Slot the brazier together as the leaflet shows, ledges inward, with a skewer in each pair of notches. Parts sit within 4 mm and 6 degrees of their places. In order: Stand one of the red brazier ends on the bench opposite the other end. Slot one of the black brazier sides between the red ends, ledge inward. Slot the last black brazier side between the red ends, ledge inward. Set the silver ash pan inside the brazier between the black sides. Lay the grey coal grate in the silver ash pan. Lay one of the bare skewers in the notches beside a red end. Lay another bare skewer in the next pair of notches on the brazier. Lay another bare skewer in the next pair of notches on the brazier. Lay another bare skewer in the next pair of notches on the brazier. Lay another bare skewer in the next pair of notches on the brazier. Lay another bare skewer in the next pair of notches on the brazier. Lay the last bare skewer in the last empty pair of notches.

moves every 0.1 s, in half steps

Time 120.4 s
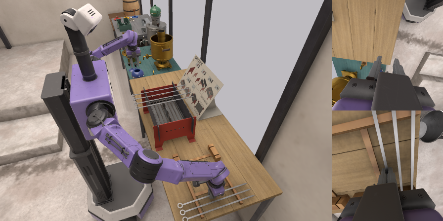C542 R551747364500600500530500405006e482648344 L439695588500600500404500471035e362672576

hold
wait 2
R498476504
R495452511
R487430527
R477424546
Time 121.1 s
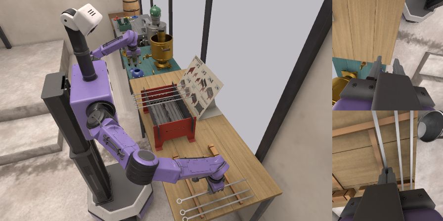C542 R549738367501600500530500405006e479646342 L439695588500600500404500471035e362672576

R466426571
R457432590e485486490
R452436599e491486495
R450438603
R447440607
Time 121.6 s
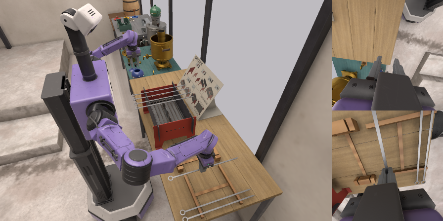C542 R539723388501600500530499405006e476642339 L439695588500600500404500471035e362672576

R447442607
R447442607
R449440607e524458533
R449440607
R447440607502502502500
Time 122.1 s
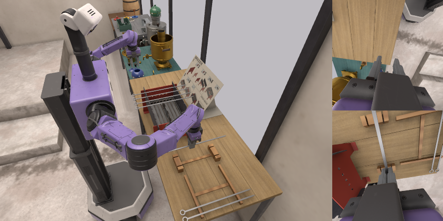C542 R527709413501600499530499405006e480632346 L439695588500600500404500471035e362672576

R447442607
R447440607e525444561
R447442607e522446567
R447446607e522448575
R447462611e522450585
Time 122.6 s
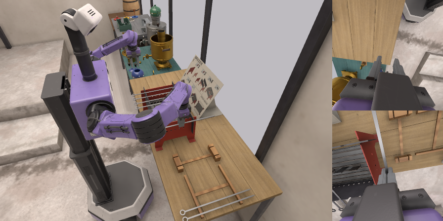C542 R515696438500600499529499404006e486619361 L439695588500600500404500471035e362672576

R444480616e525458596
R444494620e524466603
R442500620e522474609
R442502620e515480612
R442508616e511488610
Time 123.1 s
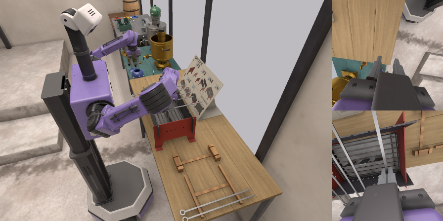C542 R502694465500600499529499404006e491610385 L439695588500600500404500471035e362672576

R453518595e507498593
R466526569e508506571
R481520538e506508539
hold
hold
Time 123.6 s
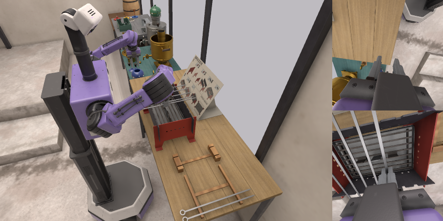C542 R496698477500600500530500404006e492611400 L439695588500600500404500471035e362672576

R500500500
hold
hold
hold
R502506500500502500500
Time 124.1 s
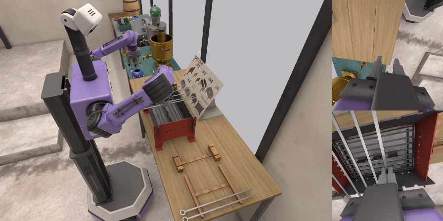C542 R496698477500600500530500404006e492611400 L439695588500600500404500471035e362672576

R502512500
R500518502
R500520502
R500522500
R500522500
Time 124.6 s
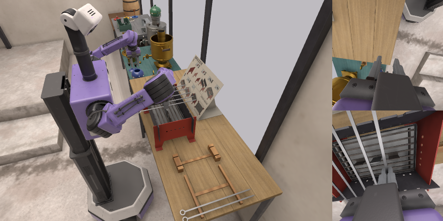C542 R496703477500600500529500404006e493612401 L439695588500600500404500471035e362672576

R500516498
hold
hold
R498502500500500500515
hold
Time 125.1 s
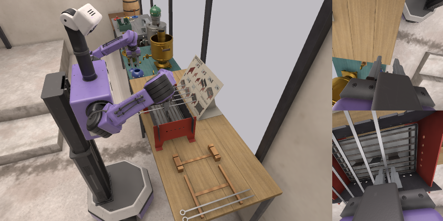C542 R496705477500600500529500404021e493613402 L439695588500600500404500471035e362672576

R500500500
hold
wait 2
R500476500
R502452496e492486483
R510440487e489484471
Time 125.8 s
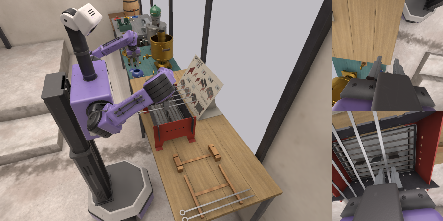C542 R497700477500600500529500404021e492611400 L439695588500600500404500471035e362672576

R521448472e492490461
R547468445e497498441
R568488419e501512422
R578500402e502520412
R576504396e498526411
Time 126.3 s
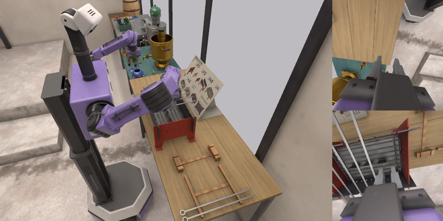C542 R508694464500600501529501404021e492612385 L439695588500600500404500471035e362672576

R575506394e494528413
R571510393e490532416
R569520393e487536422
R565532395e488540430
R561544394498500500500e487544434
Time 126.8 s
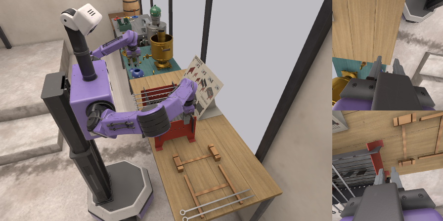C542 R524697439500600501529501404021e489620365 L439695588500600500404500471035e362672576

R557550394e487546440
R553552393498498500500e483548442
R551552393e480548445
R549552393e479546451
R545554390e479546455
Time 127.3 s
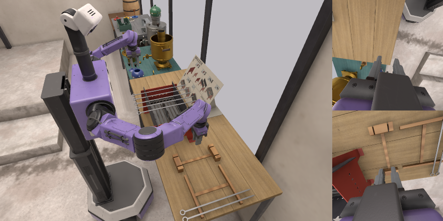C542 R537709414500600500530500405021e485631352 L439695588500600500404500471035e362672576

R543554390
R541552390
R537552390
R535552389
R531552387
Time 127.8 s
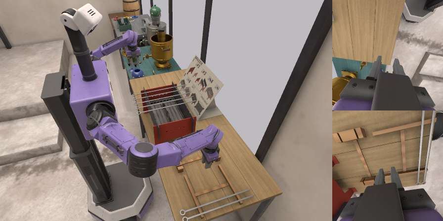C542 R546722388500600500530500405021e480640343 L439695588500600500404500471035e362672576

R529552387
R525552386e488530484
R525550388e491530489
R521542404
R516532427
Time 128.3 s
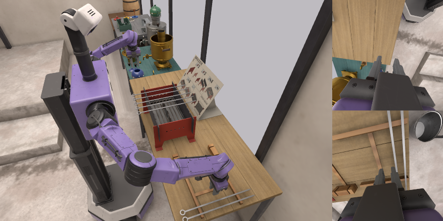C542 R552734362500600500530500405021e478646340 L439695588500600500404500471035e362672576

R509518459
hold
hold
hold
hold
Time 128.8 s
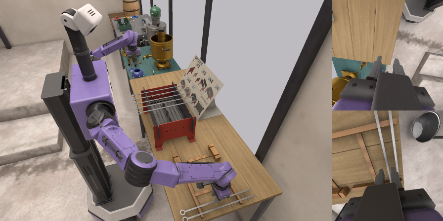C542 R553736356500600500530500405021e478647341 L439695588500600500404500471035e362672576

R500524500500498500500
R502548502
R502560502
R502554500
R500534500
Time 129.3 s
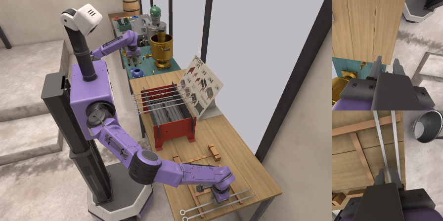C542 R554745357500600500531500405021e482649344 L439695588500600500404500471035e362672576

hold
hold
R498500500500500500479
hold
hold
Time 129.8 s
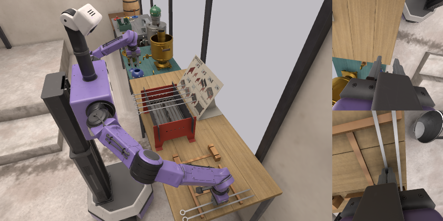C542 R554747356500600500531500405006e482649344 L439695588500600500404500471035e362672576

R500500500
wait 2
R500476504
R499452510
R495432528
R489428545
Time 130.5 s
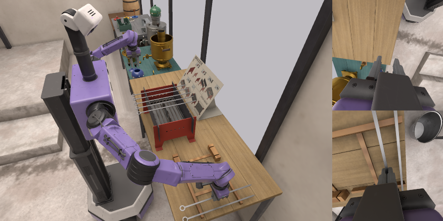C542 R553738360500600500531500405006e480647342 L439695588500600500404500471035e362672576

R485430575e487484490
R481436596
R475440610
R473442614
R469444615
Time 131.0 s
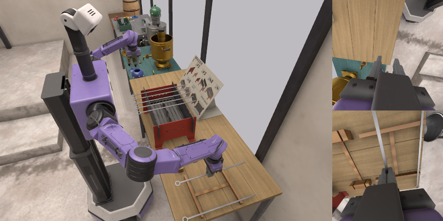C542 R548724383500600500530500405006e479642342 L439695588500600500404500471035e362672576

R465446613
R461446612e519468526
R459446610e521468531
R457446610500502500500e520462535
R453446607e521458541
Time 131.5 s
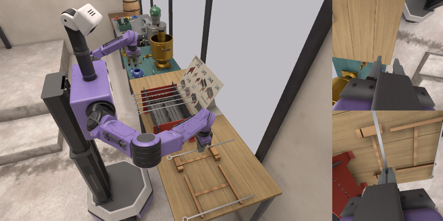C542 R538711409500600499530499405006e484633349 L439695588500600500404500471035e362672576

R449444607e519456542
R448444605
R444446604
R442446602
R438452602e513456558
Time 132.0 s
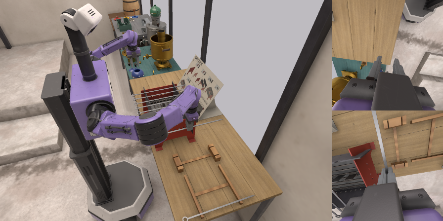C542 R525698433500600499530499404006e488621361 L439695588500600500404500471035e362672576

R434460601e513460562
R428476602e512464568
R424490602e511466576
R418500599e511470580
R419506595e509474582
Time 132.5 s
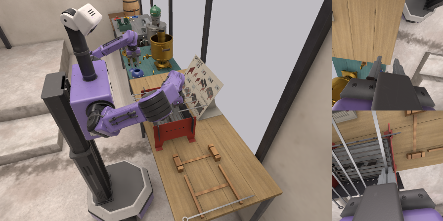C542 R508694457500600499530499404006e491613378 L439695588500600500404500471035e362672576

R433516577502502500500e508486569
R453526555e508498553
R477522528e507504529
Re503502510
R500502502
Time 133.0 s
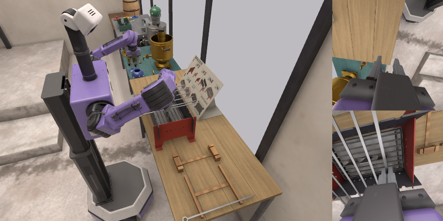C542 R500698466500600499529499404006e492611389 L439695588500600500404500471035e362672576

hold
hold
R502506500
R502512502
R502518500
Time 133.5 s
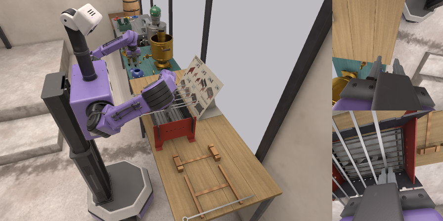C542 R500700467500600499529499404006e492611390 L439695588500600500404500471035e362672576

R500522500
R500524500
R500522500
R500514500
hold
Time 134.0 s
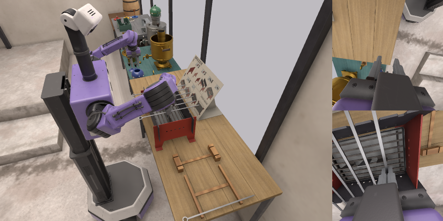C542 R500704467500600500529500404006e494613392 L439695588500600500404500471035e362672576

hold
R500502500500500500515
hold
hold
hold
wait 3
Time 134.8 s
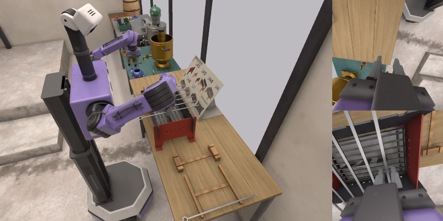C542 R500705467500600499529499404021e494613392 L439695588500600500404500471035e362672576

hold
R500474498
R503452492e488484481
R513444471e485486456
R527456443e485496434
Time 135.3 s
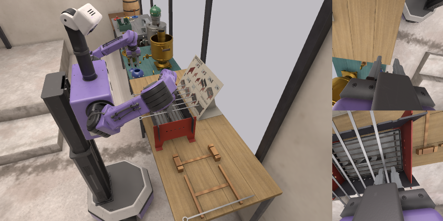C542 R501697464500600500529500404021e492611388 L439695588500600500404500471035e362672576

R542476412e484508412
R551494393e481522399
R554508383e480534397
R556518382e475542401
R554530383e474548408
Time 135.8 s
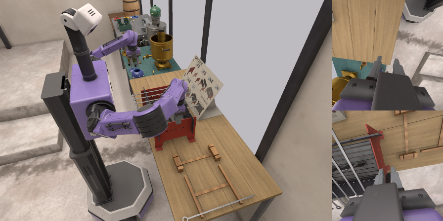C542 R513697439500600500529500404021e487616365 L439695588500600500404500471035e362672576

R553540387e475554417
R553546389e474558425
R553550387498498500500
R553552387
R551552387
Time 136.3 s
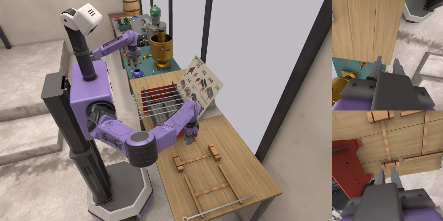C542 R526707413500600500530500404021e480630347 L439695588500600500404500471035e362672576

R553550389
R553550389e470550460
R553550387e474550467
R553550387
R553550387
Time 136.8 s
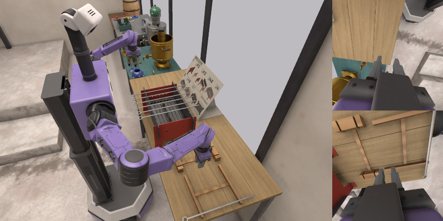C542 R538719387500600500530500405021e474641338 L439695588500600500404500471035e362672576

R553550387
R553550387
R553550389
R553550389500498498500
R553548391
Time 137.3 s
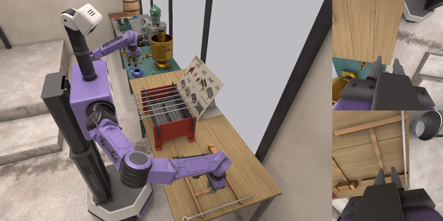C542 R550731361499600501530501405021e475644338 L439695588500600500404500471035e362672576

R545540407
R537530428
R521516458
R510506483
hold
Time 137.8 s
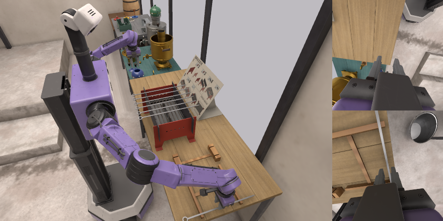C542 R556736349500600501530501405021e480646342 L439695588500600500404500471035e362672576

hold
hold
R502524500e509512505
R502548500e515518512
R500562500
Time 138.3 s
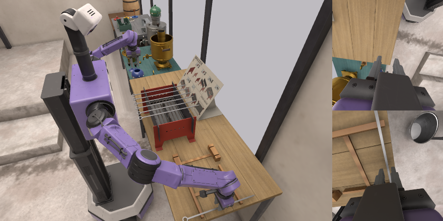C542 R556741349500600500531500405021e481647343 L439695588500600500404500471035e362672576

R500556500
R500534500
R500514500
hold
R500500500500500500479
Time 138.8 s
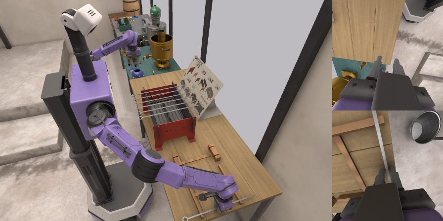C542 R556747349500600500530500405021e484650345 L439695588500600500404500471035e362672576

hold
hold
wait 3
R497478510
R495454526
R489436557
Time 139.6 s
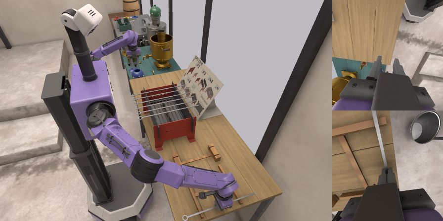C542 R556744351500600500530500405006e482648344 L439695588500600500404500471035e362672576

R484436587
R477440608e493476495
R475442614e496478500
R471446613e500476504
R467446613e505470511
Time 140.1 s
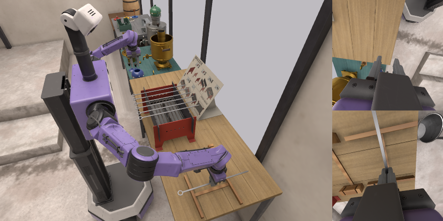C542 R551730374501600500530500405006e480642343 L439695588500600500404500471035e362672576

R463446614e508468515
R461446614e512466519
R457446612e513464524
R453446609500502502500e515462528
R449446607
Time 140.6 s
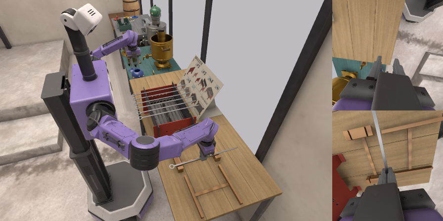C542 R541717400500600500530500405006e483634348 L439695588500600500404500471035e362672576

R445446606
R443446606
R440446604e513454544
R438446602e511456544
R434446599e510454550
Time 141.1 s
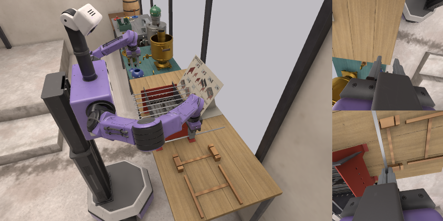C542 R528704425500600499529499404006e486622358 L439695588500600500404500471035e362672576

R430452599e509452557
R426460600e509454563
R422476600e508458569
R421490596e510464574
R430504581e509474565
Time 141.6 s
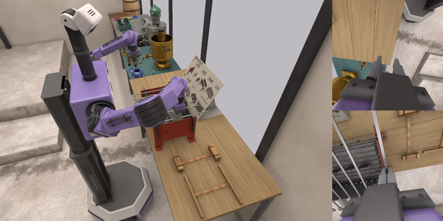C542 R510697448500600499529499404006e488612373 L439695588500600500404500471035e362672576

R445510560e508486553
R470510535
hold
R498502502
hold
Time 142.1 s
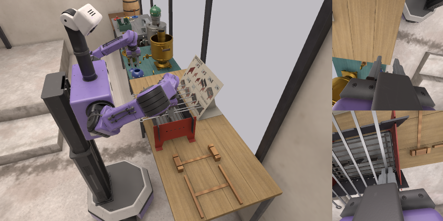C542 R503698456500600500529500404006e489610381 L439695588500600500404500471035e362672576

hold
R502504500500502500500
R502512500500502498500
R502520500
R500522500
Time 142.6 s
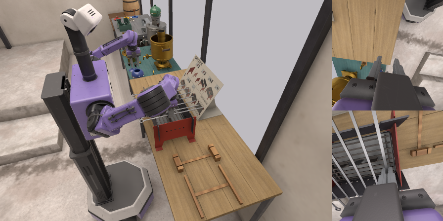C542 R503700456500600500529500404006e490610381 L439695588500600500404500471035e362672576

R500522500
R498520500
R498514500
hold
hold
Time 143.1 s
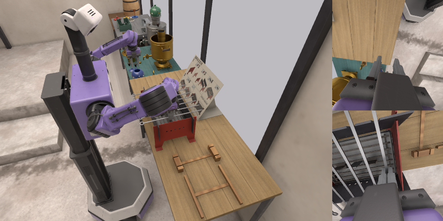C542 R503704456500600500529500404006e491611382 L439695588500600500404500471035e362672576

hold
R500500498500500500515
hold
hold
R500500500
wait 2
R500480500
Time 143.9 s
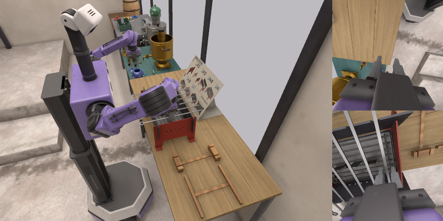C542 R503704456500600500529500404021e491611382 L439695588500600500404500471035e362672576

R500458498e489490487
R501436494e481484476
R498428486500500500529e475480469
R496426465e467480452
R494430445500500500540e461486435
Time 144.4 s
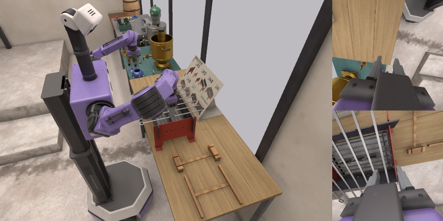C542 R503689452501600500529500404064e486607376 L439695588500600500404500471035e362672576

R494434429500500500529e455496420
R493442421500500500525e453506418
R494452431e460510431
R496466447
R497480470498500502500
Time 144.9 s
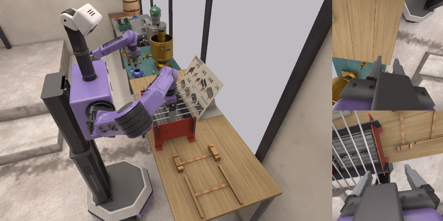C542 R501677437501600501529501404094e476608358 L439695587500600500404500471035e362672576

hold
hold
hold
hold
hold
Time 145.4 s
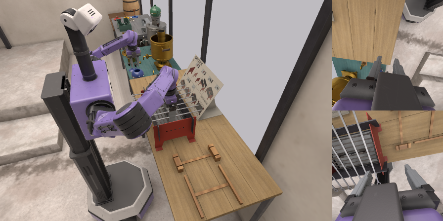C542 R501677436500600500529500404094e475608357 L439695588500600500404500471035e362672576

hold
hold
hold
hold
hold
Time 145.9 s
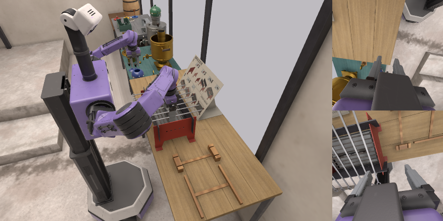C542 R501677436500600500529500404094e475608357 L439695588500600500404500471035e362672576

done
